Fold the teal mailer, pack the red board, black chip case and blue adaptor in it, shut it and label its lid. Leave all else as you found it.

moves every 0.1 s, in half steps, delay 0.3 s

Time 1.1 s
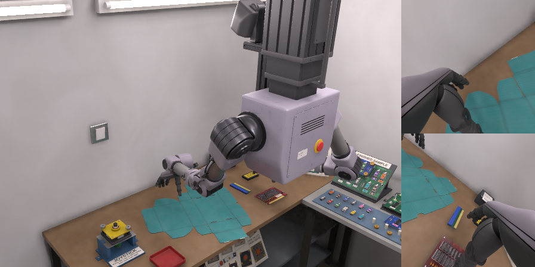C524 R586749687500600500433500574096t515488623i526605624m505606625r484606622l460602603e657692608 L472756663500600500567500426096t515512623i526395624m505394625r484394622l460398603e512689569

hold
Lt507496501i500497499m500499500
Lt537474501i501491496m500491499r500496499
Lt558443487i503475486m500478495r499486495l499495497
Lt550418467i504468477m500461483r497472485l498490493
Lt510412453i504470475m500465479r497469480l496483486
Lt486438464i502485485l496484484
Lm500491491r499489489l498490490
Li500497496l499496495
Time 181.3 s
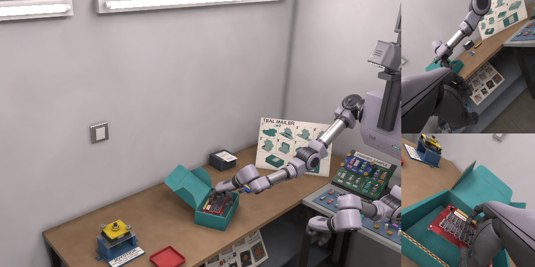C524 R530768648490599503405489530033t515516611i524583619m505544569r489541561l473539556e633715671 L622752570490599514553517417022t515479624i523428625m505456574r489460566l473462559e699728587

R500514500
hold
hold
Rt500506499i499493500m500500498r500500499l500500499
hold
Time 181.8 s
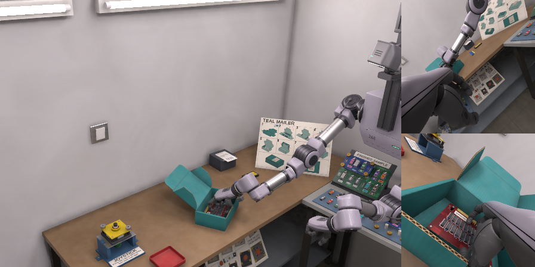C524 R529777648488599503405488530033t515515611i524582618m505544569r489541561l473539556e631712670 L621752570490599514553517417022t515479624i523428625m505456574r489460566l473462559e699728587

Rt500503502i499496501m500500501r500500501l500499500
R504506500t500497507i500501504m500500504r500499503l500499503
R504502500t500493509i500504505m500500506r500499505l500499504
R504498500t500492506i500506504m500500505l500500504
R504498502i500508502l500500502
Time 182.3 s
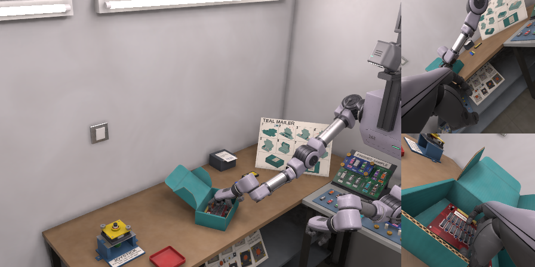C524 R529777648488599503406487530034t515514612i524582618m505544568r489541561l473539555e631712670 L621752570490599514553517417022t515479624i523428625m505456574r489460566l473462559e699728587

R502492501r500500501
R502488501t500498501i500501500
R500480500i500499500
R500454500
R500424500i500499500
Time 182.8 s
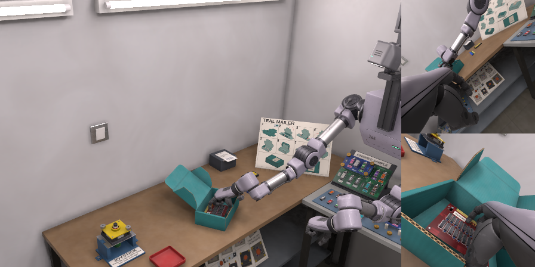C524 R530776648489599503405489530045t515507621i524589623m505544574r489540566l473538559e631713670 L622752570490599514553517417022t515479624i523428625m505456574r489460566l473462559e699728587

R500414500
R500418500
R501446498
hold
R500500500
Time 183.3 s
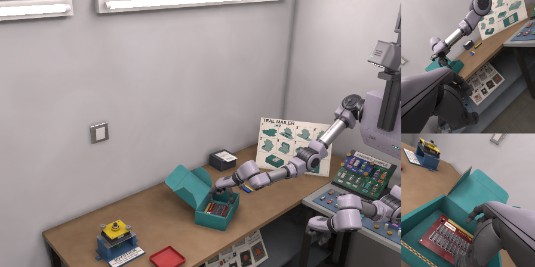C524 R530761648489599503405489530045t515505622i524588623m505544574r489540566l473538559e634716671 L622752570490599514553517417022t515479624i523428625m505456574r489460566l473462559e699728587

hold
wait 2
Ri500501500
Rt500496501i500505502m500501511
Rt500490503i501511503m500513534
Rt500485501i501515501m500543547
